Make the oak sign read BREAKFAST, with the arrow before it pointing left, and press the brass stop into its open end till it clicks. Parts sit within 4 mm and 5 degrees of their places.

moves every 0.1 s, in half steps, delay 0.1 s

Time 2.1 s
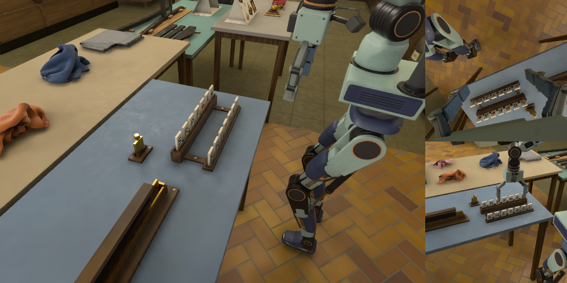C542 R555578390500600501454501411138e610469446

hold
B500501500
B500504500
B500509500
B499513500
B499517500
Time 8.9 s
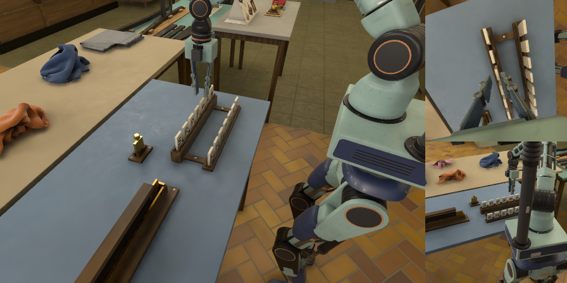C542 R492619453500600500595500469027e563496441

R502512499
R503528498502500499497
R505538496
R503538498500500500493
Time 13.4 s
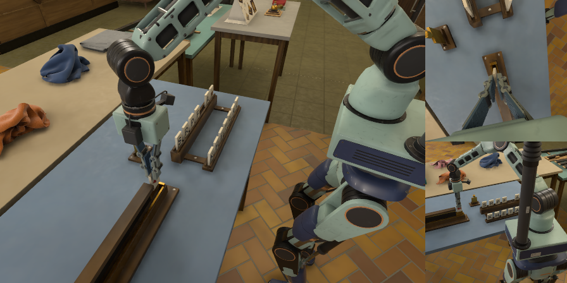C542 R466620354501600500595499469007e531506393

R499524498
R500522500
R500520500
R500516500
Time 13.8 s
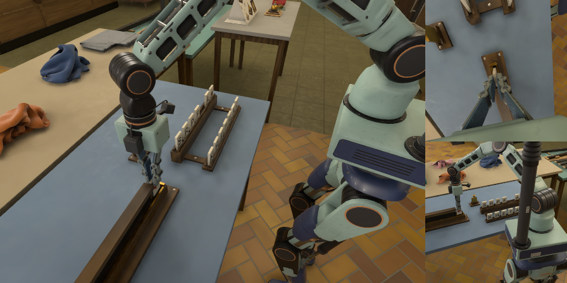C542 R466626354501600500595499469007e530509393

R500512500
R500508500
hold
hold
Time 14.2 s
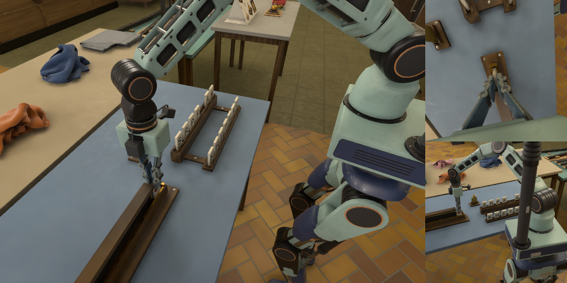C542 R466628354500600500595500469007e529511393

R500500500
hold
hold
hold
R500500500500500500519
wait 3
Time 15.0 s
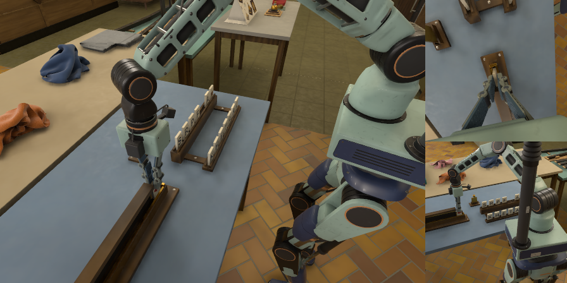C542 R466628354501600500595499469014e529511393

hold
hold
R501492504
R507470515
R517458535
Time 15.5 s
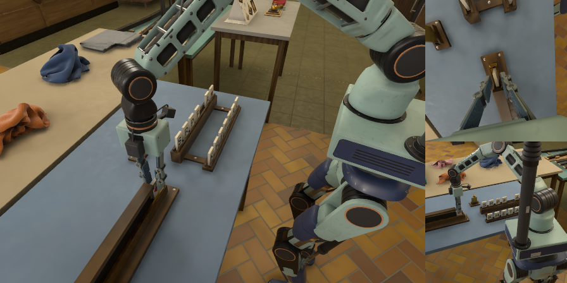C542 R466628354501600500595499469026e529510393

R536468565
R549486588
R554498597
R553506596
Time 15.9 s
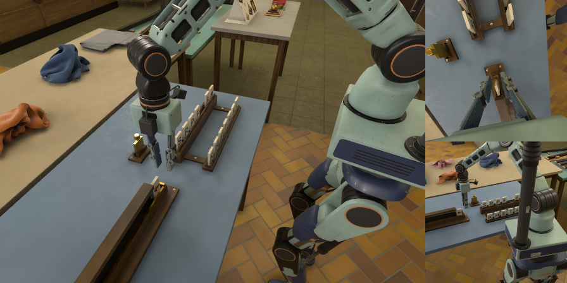C542 R473621367500600500595500468026e536500402

R554508597
R553508596
R553506596
R555508599502500499500
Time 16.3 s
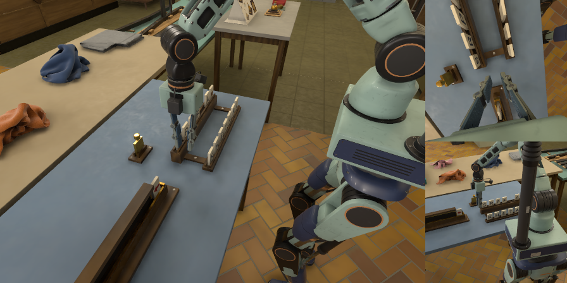C542 R484623388500600499595500469026e546493413

R554508597
R554508597
R554506597e544490549
R553506596e543494548
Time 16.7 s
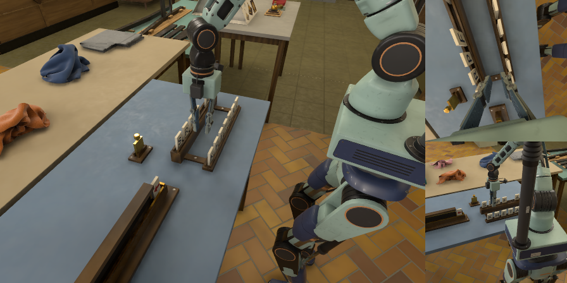C542 R496624409500600500595500469026e555489423

R554508597e545494544
R553508596e545496541
R554506597e545498541
R554506597502500499500e544500539
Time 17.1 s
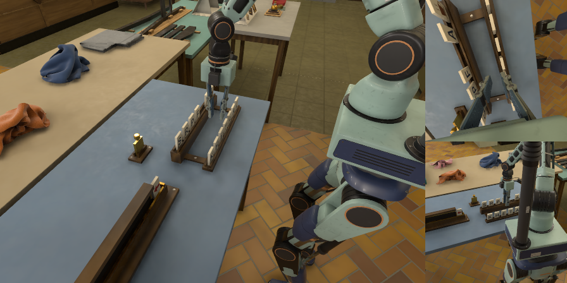C542 R508626430500600499595500469026e565488433

R554508597e547504540
R551508590
R540506573
R527502550
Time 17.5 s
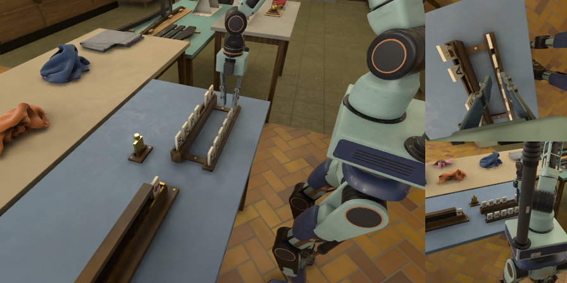C542 R519627448500600499595500469026e575489442

R513502523
R505500506
R500500500
hold
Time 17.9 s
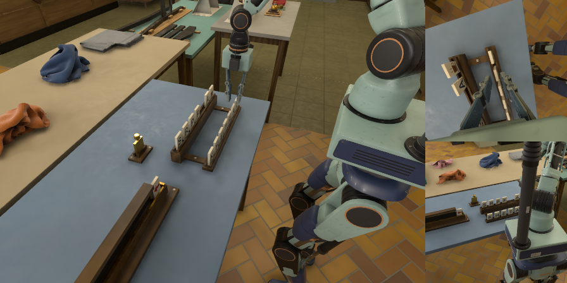C542 R524628457500600499595500469026e579489444

R499506498
R499516498501500502500
R499528498501500502497
R500534497
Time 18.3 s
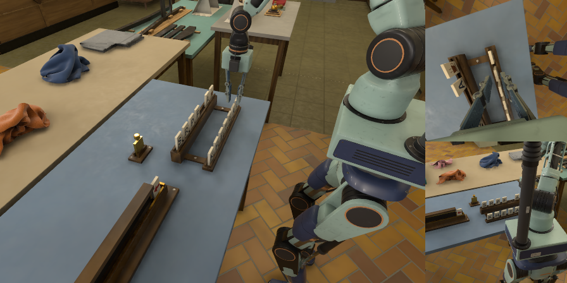C542 R523629457500600500595500469026e578490444

R500534500500500500494
R500526500
R500516500500500500482
R500508500
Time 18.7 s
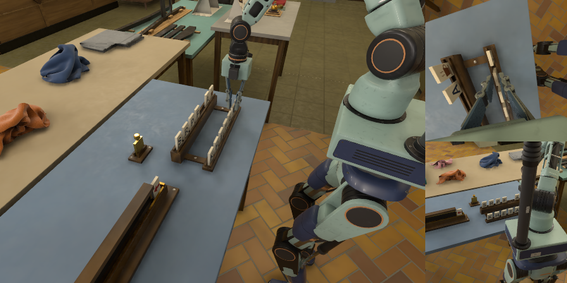C542 R524636457500600500595500469018e574494447

hold
hold
R500480500
R500456500
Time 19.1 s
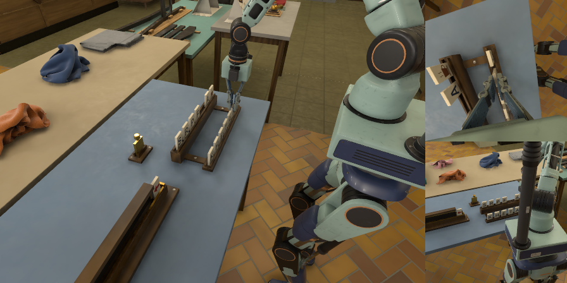C542 R523637457500600500595500469007e574494447

R500440500
R499438496
R487442474
R469450448
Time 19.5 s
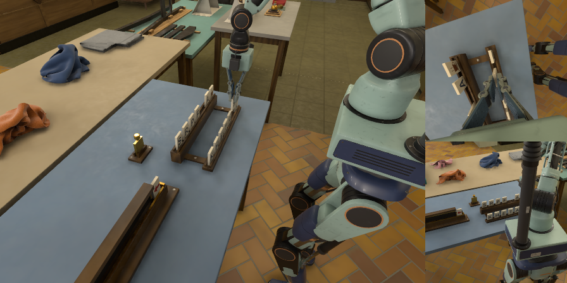C542 R523625457500600500595500469007e579488443

R456468425
R449488413
R445498408
R445500408
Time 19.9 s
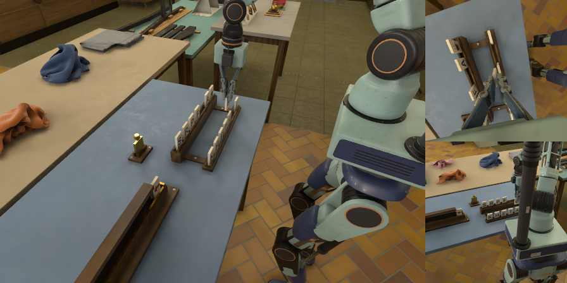C542 R515618442500600501595500469007e575484435

R446502410
R447504407
R447506407
R446504410
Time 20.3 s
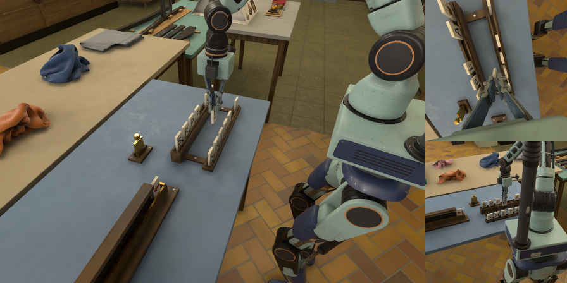C542 R503618422500600501595500469007e564485427

R446504410
R447506407
R447506407e451526467
R445504408
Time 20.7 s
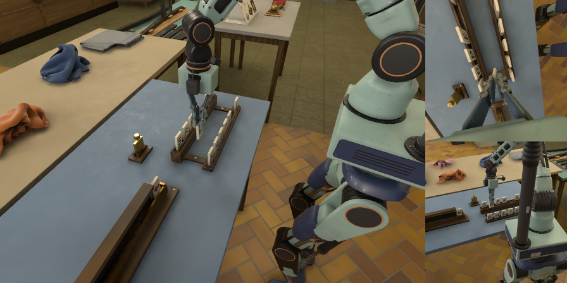C542 R491620402501600501595500469007e553489419

R446504410
R447506407
R447506407498500501500
R448504411
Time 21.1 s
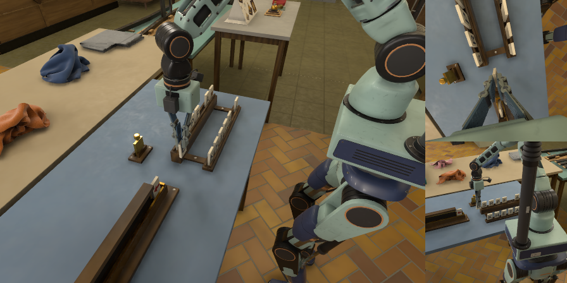C542 R480621382501600501595500469007e542496410

R457504427
R469504445
R483502472
hold
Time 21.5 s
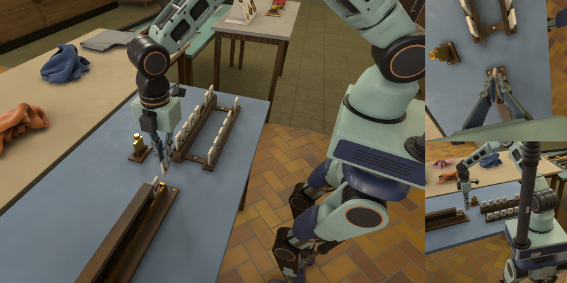C542 R470622366501600501595500469007e535503401

R500500500
hold
hold
hold
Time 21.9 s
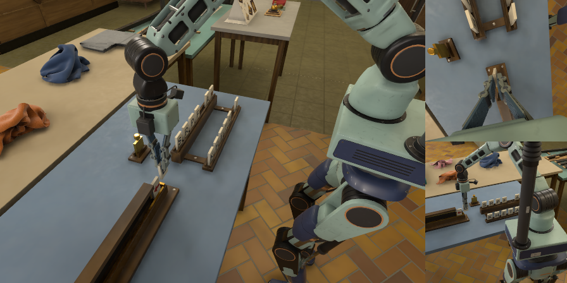C542 R470622365500600500595500469007e534503400

hold
R500500503
hold
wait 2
R500502490
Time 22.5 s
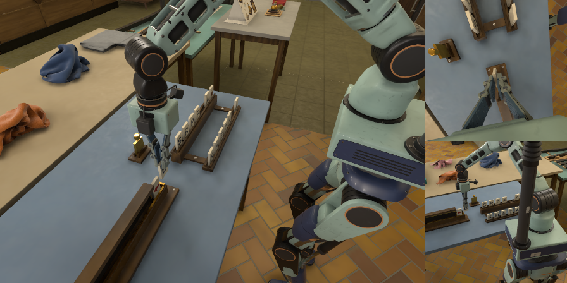C542 R470622365500600500595500469007e534503401

R497504480500500503500
R493506472
R491504469501500502500
R488504469
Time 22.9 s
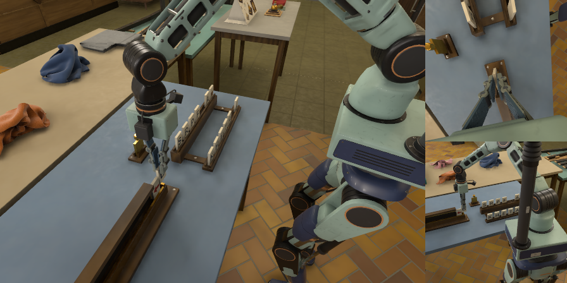C542 R469623361499600500595501469007e534504398

R488502472
R491504476
R492506481
R496510488
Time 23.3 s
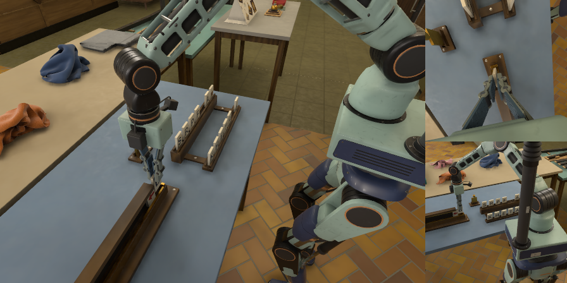C542 R466624355499600501595501469007e531506394

R496512495
R499514498
R500516500
R500516500
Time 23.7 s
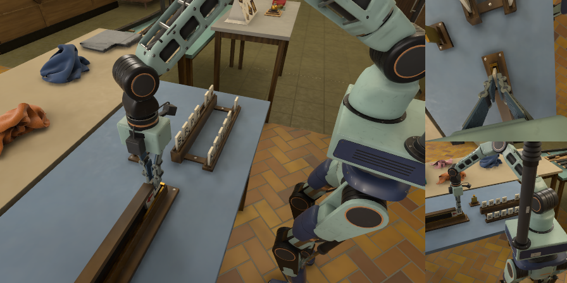C542 R466627354499600501595501469007e530508393

R500512500
R500506500
hold
hold
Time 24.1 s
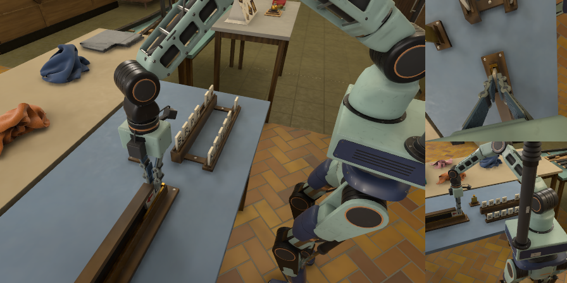C542 R466629354499600501595502469007e529510392

hold
R500500500500500500519
hold
hold
hold
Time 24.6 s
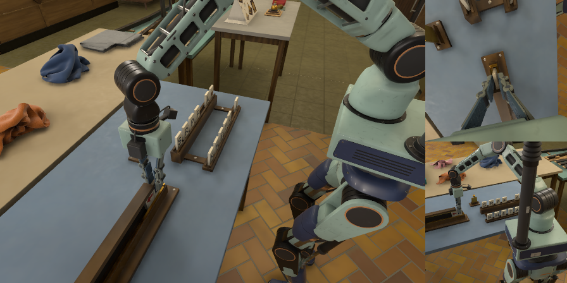C542 R466629354499600501595502469021e529510392

hold
hold
R501488504
R504466512
R510456535
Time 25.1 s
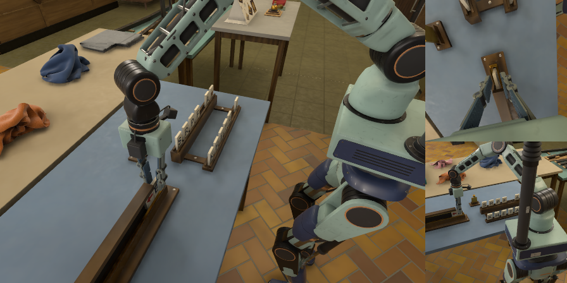C542 R466628354499600501595502469026e530509393

R516464566
R521478591
R524488598
R524496598e527482563
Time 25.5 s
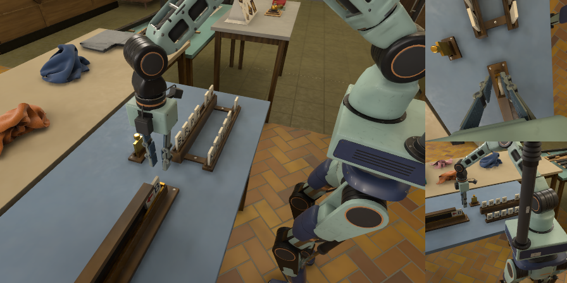C542 R469620367498600501595502469026e536501401

R524498598500500497500e526488561
R523498597
R523500597
R523500597
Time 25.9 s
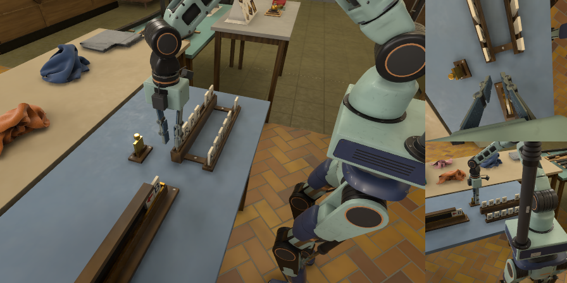C542 R474620386499600500595501469026e542497413

R523498597
R520498586
R516498569
R511500543
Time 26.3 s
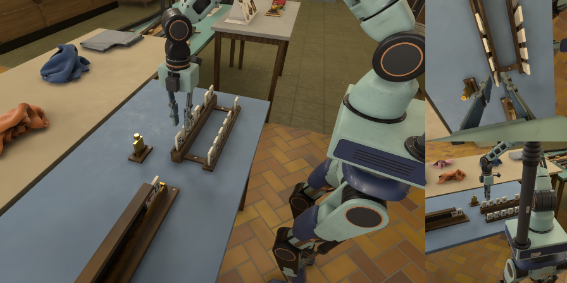C542 R479619409499600500595501469026e549495423

R504500518
hold
hold
hold
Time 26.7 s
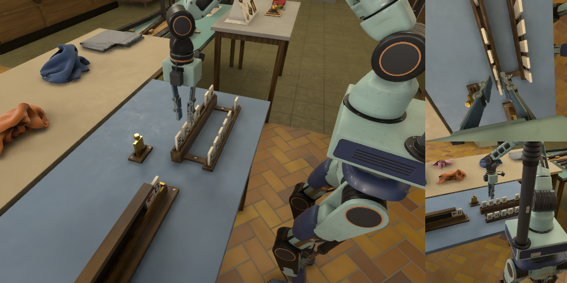C542 R481619414499600500595501469026e550495426

R500514500
R500528503500500497497
R500536503
R498536501500500500494
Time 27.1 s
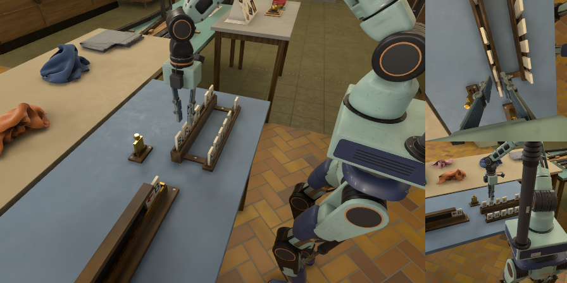C542 R481621414500600500595500469026e549497426

R500528500
R500520500500500500482
R500512500
hold
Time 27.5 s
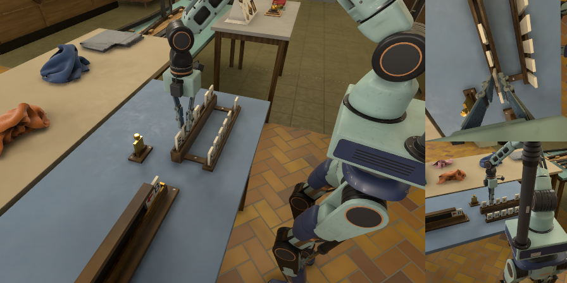C542 R481628415501600500595499469012e546500426

hold
R500478500
R500454500
R502436499
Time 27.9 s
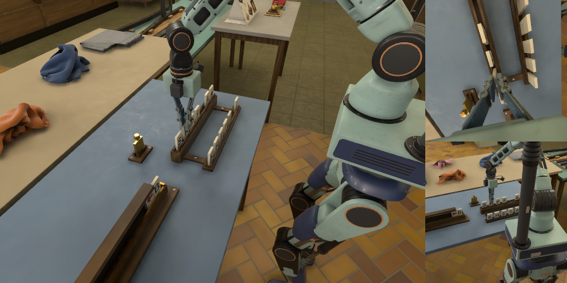C542 R480627415501600500595499469007e547500426

R501434494
R493440465500500500500
R484452431
R480472404
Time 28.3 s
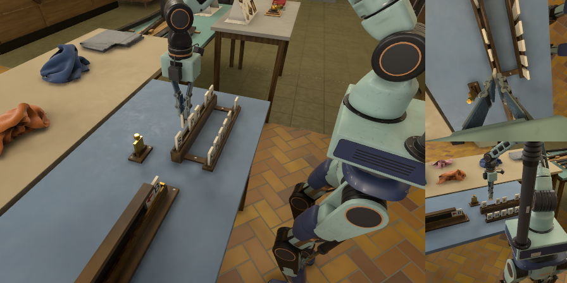C542 R480615414500600500595500469007e552493424

R477494393
R478516395
R477528396
R478538398e455534459
